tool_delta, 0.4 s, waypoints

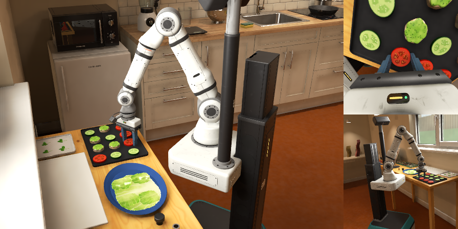R -199 853 1433, 1 100 0, -81 1 58, 52. Base. Camera 870, 0 45 89, 100 1 0

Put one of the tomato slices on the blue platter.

R500500484500500500499 B500500500
